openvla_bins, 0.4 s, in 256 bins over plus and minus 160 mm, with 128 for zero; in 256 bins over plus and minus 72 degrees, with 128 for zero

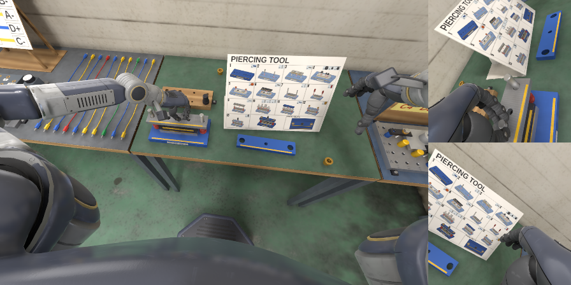R 353 -81 461, 0 47 88, 14 -87 47, 96, tips 15 -12 123, 21 106 124, 4 106 125, -13 107 122, -28 104 102. L -125 -100 711, 0 47 88, -80 53 -28, 7, tips 15 -33 124, 24 -56 126, 6 -55 125, -10 -42 56, -22 -42 51. Base. Head 8 62. Camera 695, 0 -47 -88

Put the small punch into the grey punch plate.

128 128 128 128 128 128 255 128 128 128 128 128 128 128 128 128 128 128 128 128 128 128 128 128 127 128 128 128 60 128 135 128 128 118 128 128 117 128 128 129 129 128 128 128 128 128 128 128 128
